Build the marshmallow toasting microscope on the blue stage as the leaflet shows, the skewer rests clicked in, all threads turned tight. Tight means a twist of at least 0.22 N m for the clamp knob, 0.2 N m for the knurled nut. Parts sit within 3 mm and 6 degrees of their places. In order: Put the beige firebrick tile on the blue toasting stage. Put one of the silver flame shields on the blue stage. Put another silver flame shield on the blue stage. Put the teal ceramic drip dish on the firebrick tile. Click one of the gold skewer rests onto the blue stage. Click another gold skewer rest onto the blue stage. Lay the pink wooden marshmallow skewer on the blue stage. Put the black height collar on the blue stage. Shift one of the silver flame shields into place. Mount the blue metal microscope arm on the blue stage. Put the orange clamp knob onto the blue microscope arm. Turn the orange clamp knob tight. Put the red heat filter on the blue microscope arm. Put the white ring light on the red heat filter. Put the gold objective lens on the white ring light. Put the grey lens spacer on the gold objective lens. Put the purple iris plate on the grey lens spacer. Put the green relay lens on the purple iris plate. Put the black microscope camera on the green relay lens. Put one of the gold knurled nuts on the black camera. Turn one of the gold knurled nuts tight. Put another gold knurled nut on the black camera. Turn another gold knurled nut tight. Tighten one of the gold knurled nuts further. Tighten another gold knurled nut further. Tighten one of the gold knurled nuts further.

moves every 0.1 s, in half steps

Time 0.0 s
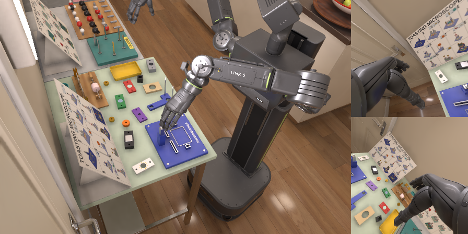C549 R479660519500600500424500435081t513490603i518589604m503590605r489590602l476588586e553639576 L512680403500600500576500565081t513510603i518411604m503410605r489410602l476412586e601629390

R504498500 L504498500
L516494490
L533486475
L561480454
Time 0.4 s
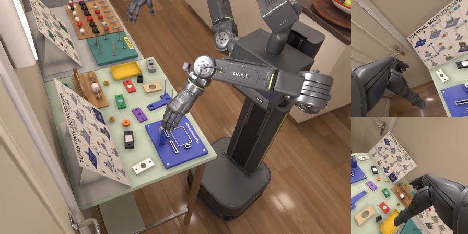C549 R479660519500600500424500435081t513490603i518589604m503590605r489590602l476588586e553639576 L514679401500600500576500565081t513510603i518411604m503410605r489410602l476412586e602629389

L584478437500502500500
L600480425e604500445
L607480417500502500500e612506446
L609480415500502500500e617512450
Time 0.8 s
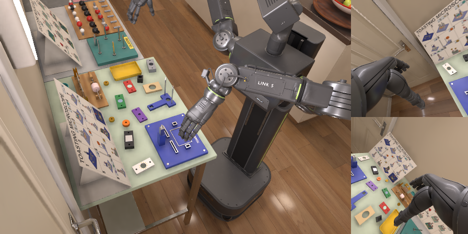C549 R479660519500600500424500435081t513490603i518589604m503590605r489590602l476588586e553639576 L529676390499600500577500564081t513510603i518411604m503410605r489410602l476412586e617629380

L611480414e619522452
L611480416500502498500e619530456
L611480414500502498500e617536462
L611480414e613544468
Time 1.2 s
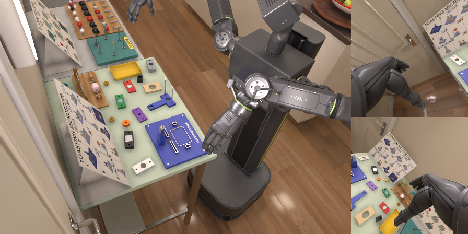C549 R479660519500600500424500435081t513490603i518589604m503590605r489590602l476588586e553639576 L546673376499600500577501563081t513510603i518411604m503410605r489410602l476412586e636633373

L611480414500502498500e611550475
L611480414500502498500e605554479
L611480414e600558485
L602484423500502498500e588556489
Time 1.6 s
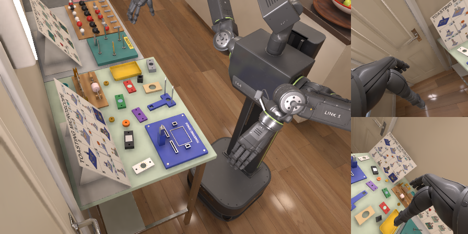C549 R479660519500600500424500435081t513490603i518589604m503590605r489590602l476588586e553639576 L563670363499600500578500562081t513510603i518411604m503410605r489410602l476412586e654641369

L588490435e570550494
L563496454
L537498473
hold
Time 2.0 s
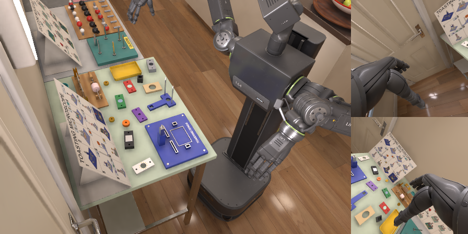C549 R479660519500600500424500435081t513490603i518589604m503590605r489590602l476588586e553639576 L573669355500600500579500562081t513510603i518411604m503410605r489410602l476412586e663648368

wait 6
L504498502
hold
hold
hold
B500499500
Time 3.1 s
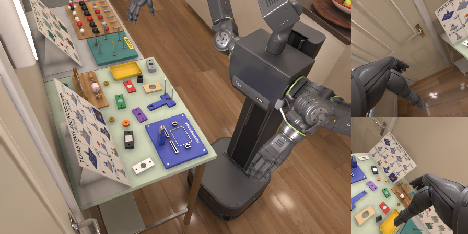C549 R479660519500600500424500435081t513490603i518589604m503590605r489590602l476588586e553639576 L573669355500600500579500562081t513510603i518411604m503410605r489410602l476412586e663648368

B498492502
B495479505
B492465508
B490454510
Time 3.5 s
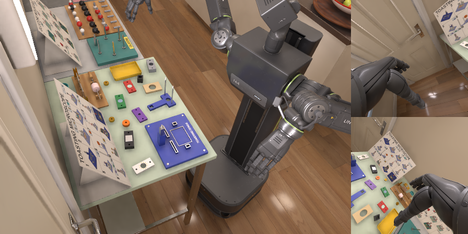C549 R476659523500600501425500434081t513490603i518589604m503590605r489590602l476588586e548640583 L572669360500600501578500563081t513510603i518411604m503410605r489410602l476412586e661648376

L494494514 B488446512
B487441513
B487441514
B488445513
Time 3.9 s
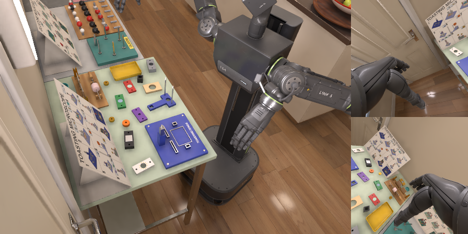C549 R462660541500600500427500431081t513490603i518589604m503590605r489590602l476588586e533639601 L564669382500600500575500566081t513510603i518411604m503410605r489410602l476412586e654648399

B489452511
B491461509
B494474506
B498488503
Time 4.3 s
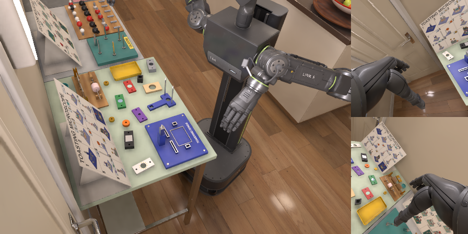C549 R452660553500600500429500429081t513490603i518589604m503590605r489590602l476588586e522639614 L558668397500600500573500568081t513510603i518411604m503410605r489410602l476412586e648649416

hold
hold
hold
hold
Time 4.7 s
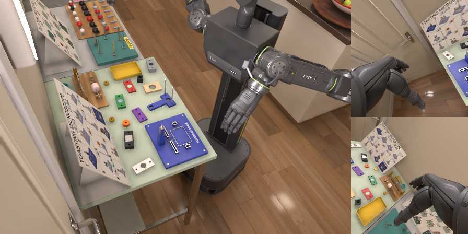C549 R452660551500600500429500429081t513490603i518589604m503590605r489590602l476588586e521639614 L559669395500600500573500568081t513510603i518411604m503410605r489410602l476412586e648648416

hold
hold
hold
hold
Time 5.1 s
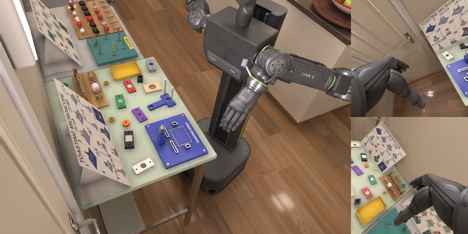C549 R452660552500600500429500429081t513490603i518589604m503590605r489590602l476588586e521639615 L558669396500600500573500568081t513510603i518411604m503410605r489410602l476412586e648648416

R504502500 L504502500
R502514502e500516500 L502514502e500516500
R502532504e500534500 L502532504e500534500
R502552502e500552500 L502552502e500552500
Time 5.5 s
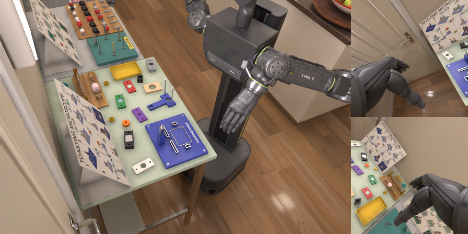C549 R452662552500600500429500429081t513490603i518589604m503590605r489590602l476588586e521641615 L558671396500600500573500568081t513510603i518411604m503410605r489410602l476412586e648650416

R502564500e500560502 L502564500e502562498
R502566500e500562502 L502566500e502562498
R502560502e500560502 L502560500e502560500
R502548502e500554498 L502548502e498554502
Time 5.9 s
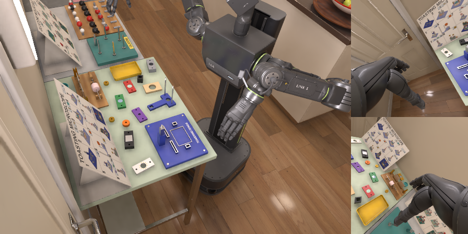C549 R452672552500600500429500429081t513490603i518589604m503590605r489590602l476588586e521651615 L558681396500600500573500568081t513510603i518411604m503410605r489410602l476412586e648660416

R504530502e500538496 L502530502e498538502
hold
hold
hold
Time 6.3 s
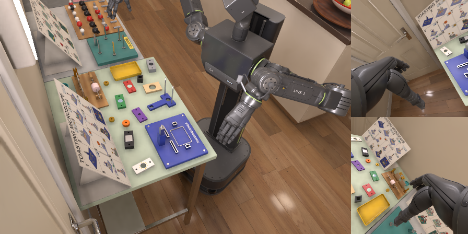C549 R452676552500600500429500429081t513490603i518589604m503590605r489590602l476588586e521656615 L558685396500600500573500568081t513510603i518411604m503410605r489410602l476412586e647664416

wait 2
R500500502
R500504504498502500500
R500512510494502498500
R497522514488504493500e491534518
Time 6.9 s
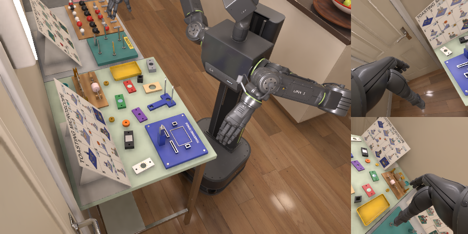C549 R452677552501600499429500430081t513490603i518589604m503590605r489590602l476588586e521656615 L558685396500600500573500568081t513510603i518411604m503410605r489410602l476412586e647665416

R495534518484506489500e485552525
R491548518479508487500e477568529
R489560512477508483500e472582531
R488572497473506481500e463598528
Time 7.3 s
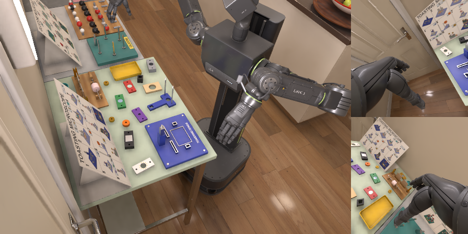C549 R451684554507599488426497433081t513490603i518589604m503590605r489590602l476588586e519666620 L558685396500600500573500568081t513510603i518411604m503410605r489410602l476412586e647665416

R491578478473502479500e451608520
R494580452473496477500e436610505
R500576424475490477500e428608493
R505568398479486479500e415600474
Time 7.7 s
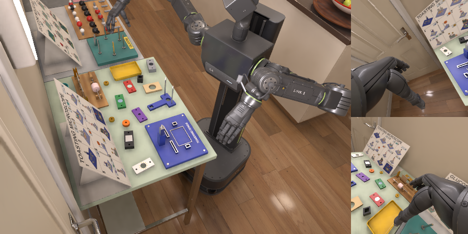C549 R449696548519594473426496433081t513490603i518589604m503590605r489590602l476588586e510683622 L558685396500600500573500568081t513510603i518411604m503410605r489410602l476412586e647665416

R514554377483480483500e406586457
R525538359489478487500e401566441
R535520352496476492500e399542427 Le498502498
R545504352504476498500e404514419
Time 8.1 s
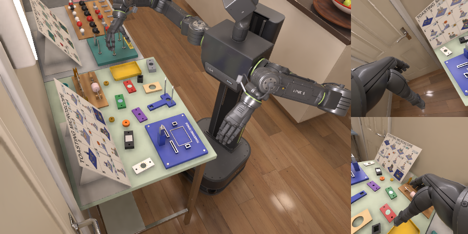C549 R452704527531590469434497425081t513490603i518589604m503590605r489590602l476588586e495695614 L558685396500600500573500568081t513510603i518411604m503410605r489410602l476412586e647665416

R551490362510480502500
R552482376516484509500e424470412
R551476394519492515500e440444419 Le500496500
R544470414523498521500e455426428
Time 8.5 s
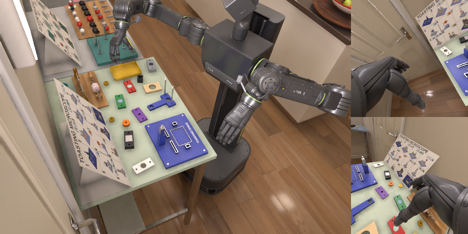C549 R460702507531593479442501419081t513490603i518589604m503590605r489590602l476588586e482692600 L558685396500600500573500568081t513510603i518411604m503410605r489410602l476412586e648665416

R537466434525504525500e473410439
R526462453525510529500e489400447
R515462473523514529500e504404464
R507464486519516529500e511414473
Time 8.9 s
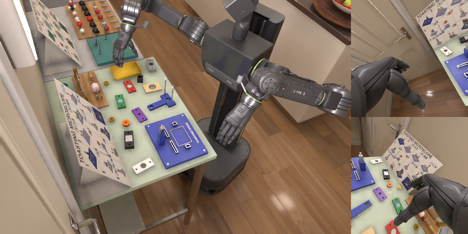C549 R464697498517598491439504421081t513490603i518589604m503590605r489590602l476588586e478678591 L558685396500600500573500568081t513510603i518411604m503410605r489410602l476412586e648665416

R500466496517518527500e517422481
R498472502513516523500e519436487
R496476506509514518500e518448491
R496482506505510514500e516464495
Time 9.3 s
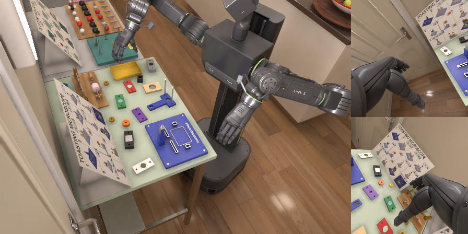C549 R463693498504600498431502427081t513490603i518589604m503590605r489590602l476588586e481667589 L558685396500600500573500568081t513510603i518411604m503410605r489410602l476412586e648665416

R498488506
R500494504502504504500
L502498502
hold
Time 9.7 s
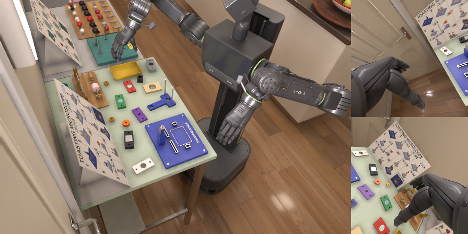C549 R463692498500600500429500429081t513490603i518589604m503590605r489590602l476588586e482665589 L558685396500600500573500568081t513510603i518411604m503410605r489410602l476412586e648665416

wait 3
R502498502
R504498502
hold
hold
R502498502
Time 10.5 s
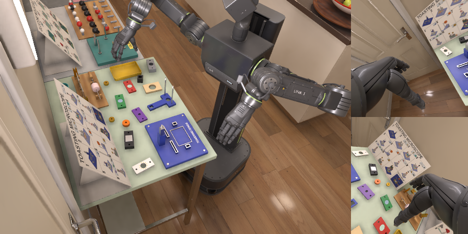C549 R463691498500600500429500429081t513490603i518589604m503590605r489590602l476588586e483665589 L559685396500600500573500568081t513510603i518411604m503410605r489410602l476412586e648665416

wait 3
Ri499500500m500490501r500495501l500499500
Ri497500500m500463490r500472498l501485506
Ri496500500m501451469r501448478l504459500
Ri496500500m502464462r502454460l506448478
